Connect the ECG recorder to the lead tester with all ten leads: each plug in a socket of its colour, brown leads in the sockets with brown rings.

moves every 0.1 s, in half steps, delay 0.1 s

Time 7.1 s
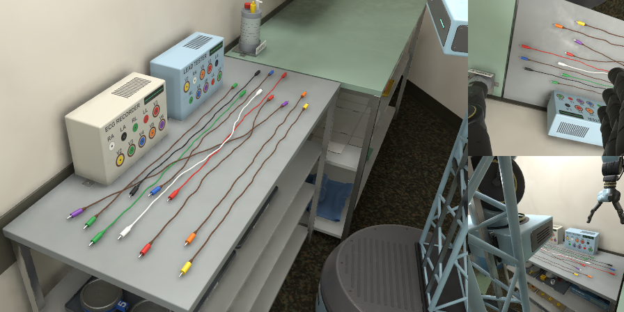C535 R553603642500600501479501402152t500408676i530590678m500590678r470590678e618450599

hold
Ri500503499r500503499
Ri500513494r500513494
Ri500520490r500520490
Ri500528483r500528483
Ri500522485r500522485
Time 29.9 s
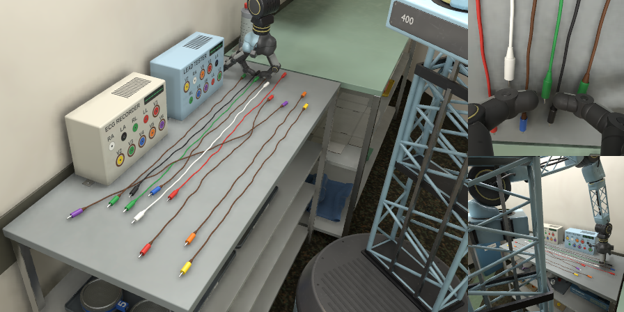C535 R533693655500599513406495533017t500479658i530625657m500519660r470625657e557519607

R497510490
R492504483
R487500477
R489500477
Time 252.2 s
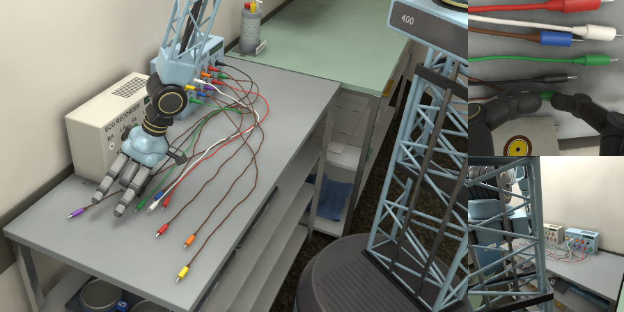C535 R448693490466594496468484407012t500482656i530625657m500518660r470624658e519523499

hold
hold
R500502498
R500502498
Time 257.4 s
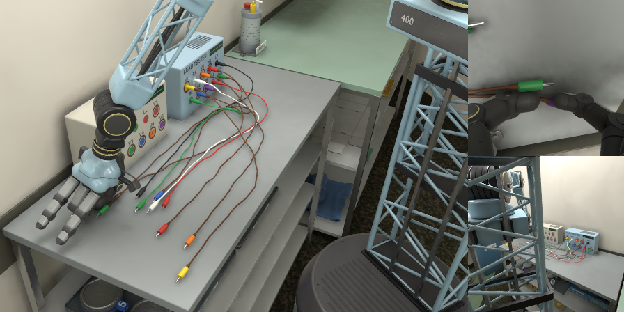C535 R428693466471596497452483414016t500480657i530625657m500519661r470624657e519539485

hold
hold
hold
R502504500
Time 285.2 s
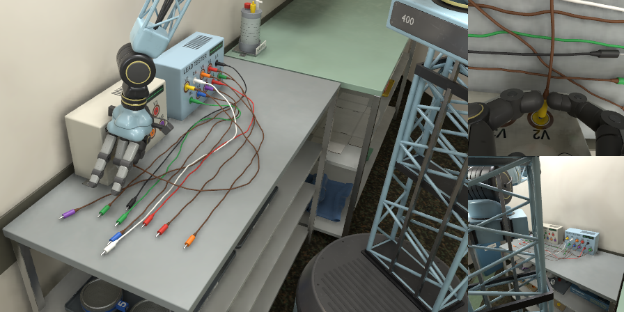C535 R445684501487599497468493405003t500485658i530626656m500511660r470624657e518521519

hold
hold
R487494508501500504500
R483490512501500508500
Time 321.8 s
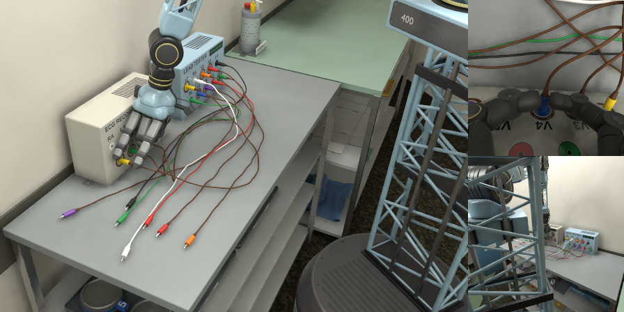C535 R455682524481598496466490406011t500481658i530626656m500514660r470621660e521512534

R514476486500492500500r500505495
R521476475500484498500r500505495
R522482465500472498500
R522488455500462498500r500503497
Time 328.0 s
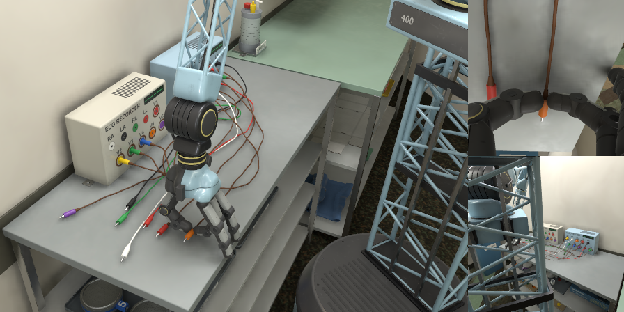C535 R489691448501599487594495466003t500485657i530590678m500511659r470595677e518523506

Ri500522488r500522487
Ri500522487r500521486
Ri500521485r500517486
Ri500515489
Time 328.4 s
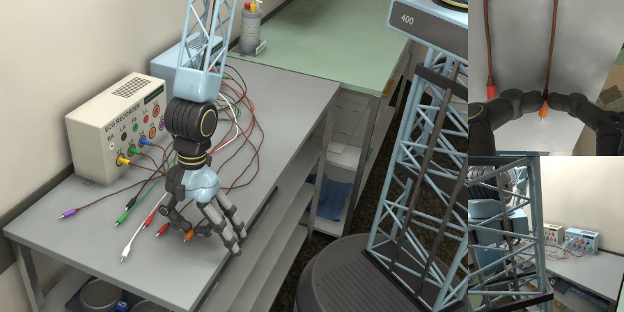C535 R489691448501599487594495466003t500485657i530610668m500511659r470615665e518523506

Ri500510492
hold
hold
hold
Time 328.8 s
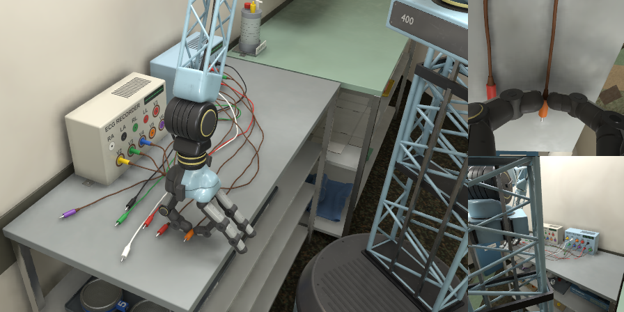C535 R489691448501599487594495466003t500485657i530625657m500511659r470626655e518523506

hold
R499480506500506500500
R496462515500516500500
R490452535500528500500
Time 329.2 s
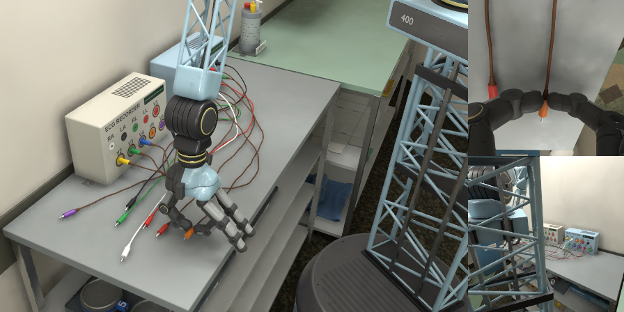C535 R489687449500599487592495462003t500485657i530624658m500511659r470626655e519519507

R485458556500538498500
R476464582500548498500
R472466600500556498500
R468470615500558498500
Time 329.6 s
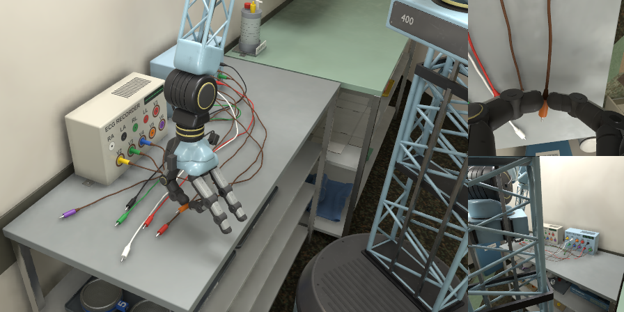C535 R485679464496599487575494434003t500485657i530624658m500511659r470626655e522509513

R467476621498558498500
R467484625498556498500
R467486625500554498500
R472490627500554498500
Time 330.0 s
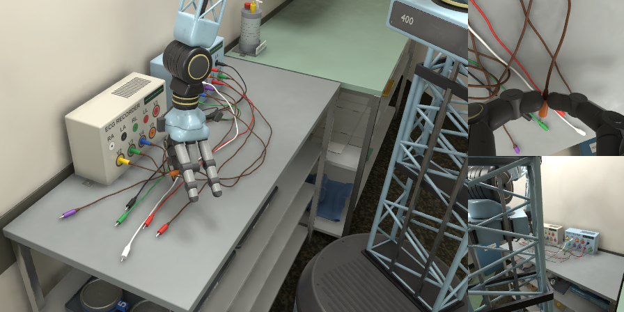C535 R478675489492599488543492410003t500485657i530624658m500511659r470626655e524503527

R472494627500556500500
R475502624498556500500
R477506618498556500500
R485514603500556500500
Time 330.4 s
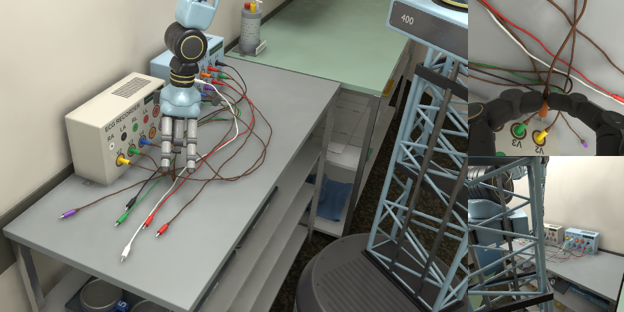C535 R474675512489599490510491401003t500485657i530624658m500511659r470626655e526502537

R489522586500552500500
R491530560500544500500
R493532543500536500500
R491530525500522502500
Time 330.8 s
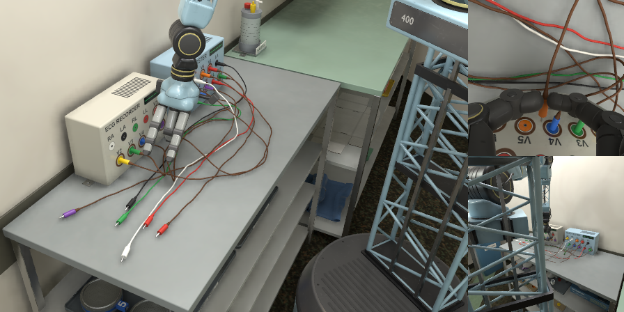C535 R471680528486599493475490404003t500485657i530624658m500511659r470626655e525505543

R491526511500512502500
R494516503
hold
hold
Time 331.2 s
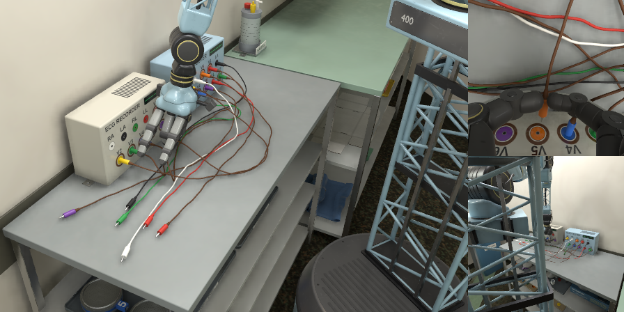C535 R469684531485599494467490406003t500485657i530624658m500511659r470626655e523510543

hold
R500500500
R498500502500500498500
R487500508497502492500
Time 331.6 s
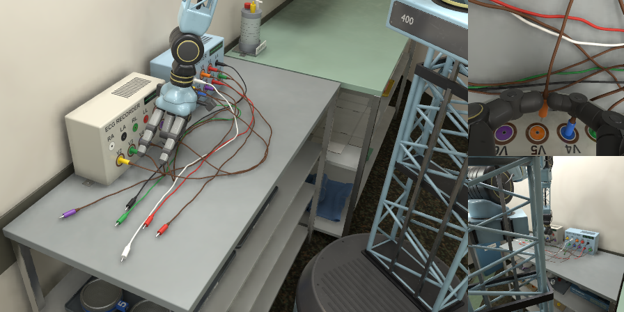C535 R470684531485599494467490406003t500485657i530624658m500511659r470626655e523510542

R476498515496504486500
R470500518
R473500513498502496500
R479500507
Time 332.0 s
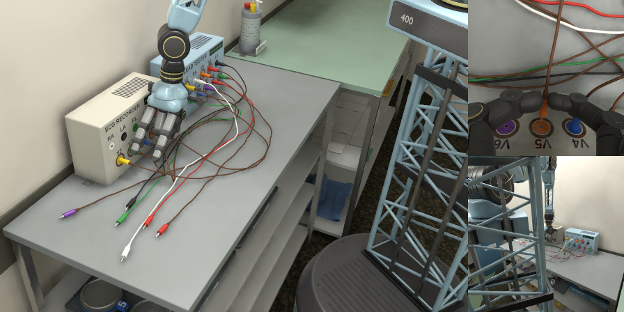C535 R464684533491599493465490407003t500485657i530624658m500511659r470626655e523514549

R483498508500500502500
R483500508503500508500
R483498508503502510500
R485496506501502506500
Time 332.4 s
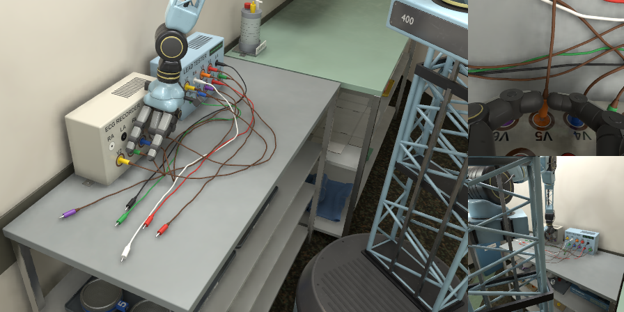C535 R462684535488599494465490407003t500485657i530624658m500511659r470626655e523514548

R491496505500500502500
R493494505
hold
hold
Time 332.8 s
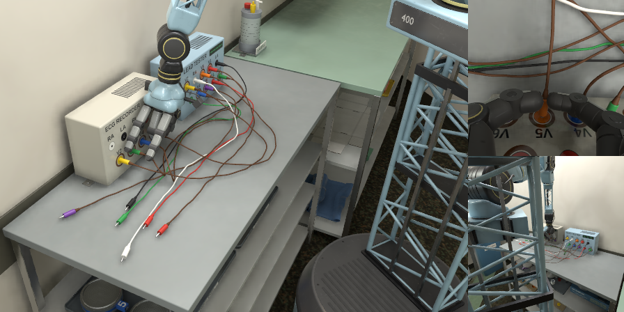C535 R461684535485599495465490407003t500484657i530624658m500511659r470626655e523513546

R487494506500500502500
R483492508501498506500
R479492509501498506500
R477492511501498504500
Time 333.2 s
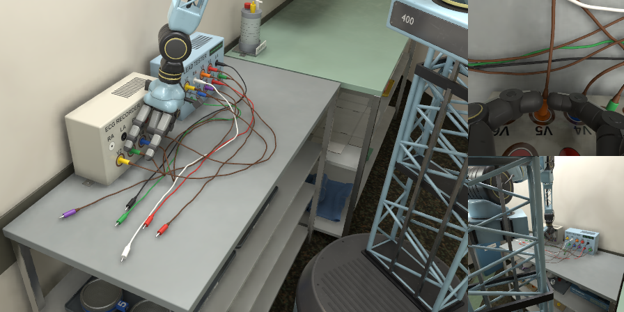C535 R460684535482598496466490407004t500484657i530624658m500511659r470626655e523513544

hold
R481492508498500500500r500498503
Rr500494507
Rr500493507
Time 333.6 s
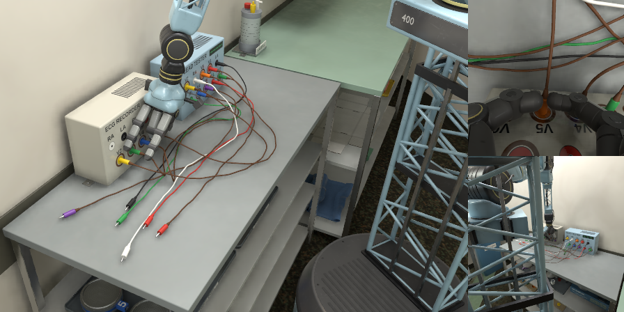C535 R460684536480598497467490406004t500484657i530624658m500511659r470626655e523513543

R485492506t500507495i500502498m500489494r500495505
R489492505t500503498i500501499m500496498r500499500
R494494503t500500499i500501500m500501500r500498501
R498494502t500500499r500498502
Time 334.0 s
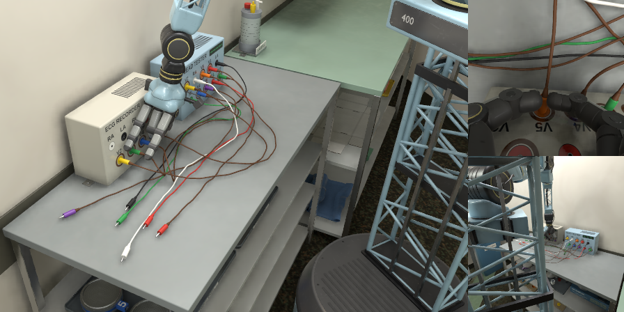C535 R459683536479598497468490406005t500483658i530623658m500511659r470623659e523512543

R500494500t500499500m500501500r500497503
R500494502t500499500m500501500r500499501
R500492500t500497500m500503500
R504486499t500496500m500506500
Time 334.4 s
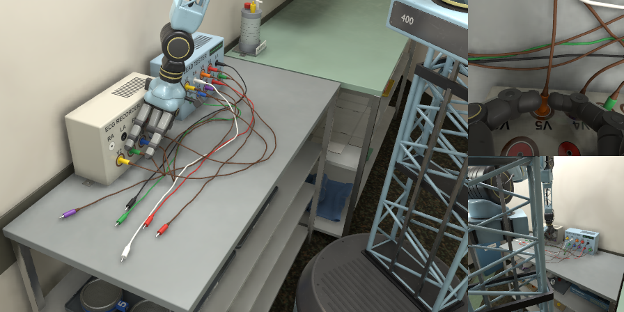C535 R460683536480598497468490406007t500482657i530624658m500512659r470621661e523511543

R507478495t500497500r500501499
R510474485500494498500i500501499r500502498
R510476468500482498500r500505495
R506482451500470498500r500505495
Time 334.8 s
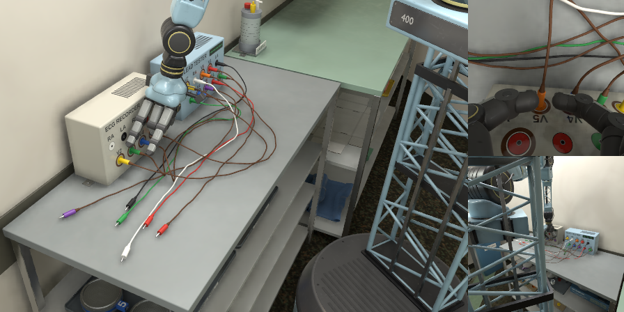C535 R461678534481598496470490405015t500479657i530623658m500518659r470620661e524508543

R500490439500462498500
R494496424500452498500i500502498r500503497
R493500412500446498500
R490500406502444498500r500503497
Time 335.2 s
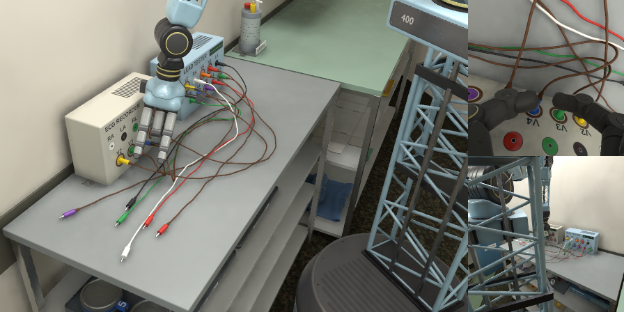C535 R461677518485598490504491401016t500479657i530623659m500518660r470619662e524508543

R488500405502442498500i500503497r500503497
R485500401502442500500m500500501r500503497
R486500403502442500500r500503497
R483500401502442500500r500503497
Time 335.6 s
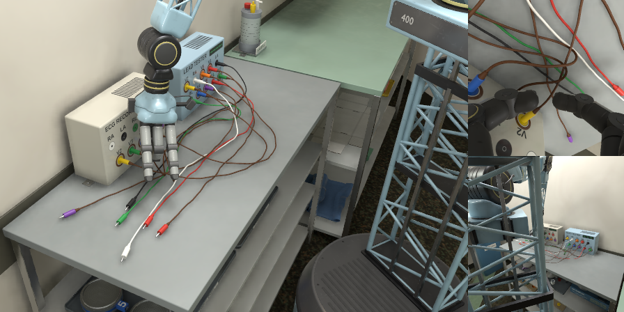C535 R458677498490599487544493410016t500479657i530622659m500518660r470617664e521514540

R481500402502442500500
R480500404500442500500r500505496
R477502410500444500500r500506495
R476506418500446500500
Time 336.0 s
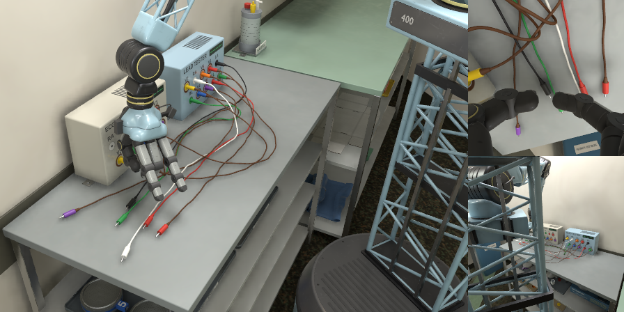C535 R454677478497599486576494436016t500479657i530622659m500518660r470618663e518524536

R475508427502450502500r500505496
R476510441502458502500r500505496
R480512454500466502500r500505496
R486512470498476500500r500503497
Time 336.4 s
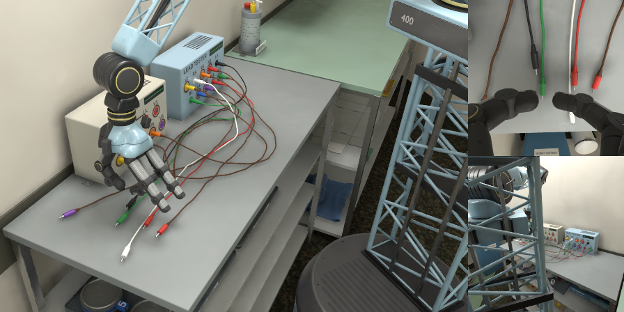C535 R449679465501599487593494462016t500479657i530622659m500518660r470622659e515534530

R490512481500484500500
R495506491500492502500
hold
hold
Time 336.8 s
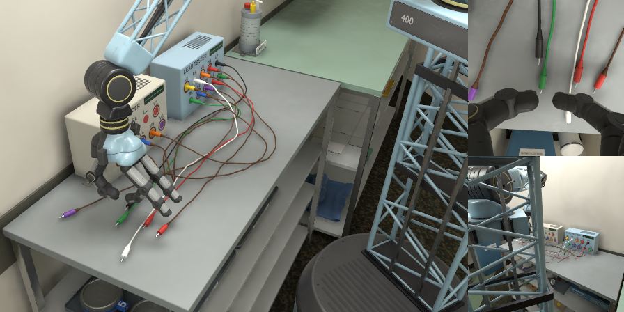C535 R448681463501599487595495470016t500479657i530622659m500518660r470624657e515538528

hold
R500518500
R500538502
R502554504
